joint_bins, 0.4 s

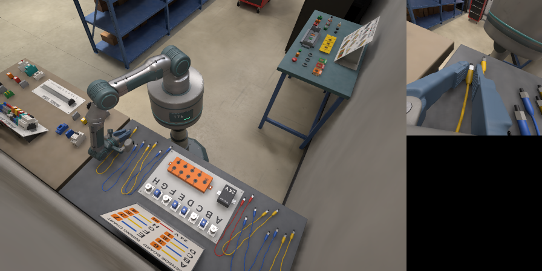R joints 62 81 81 -19 82 -10, 127 -343 19, -68 60 -42, 64 77 6, 12. Torso joints 400. Base. Camera 1019 -147 1254, -52 18 -84, 25 97 5

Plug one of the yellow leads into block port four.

128 116 139 128 129 128 0 128 128 128 128
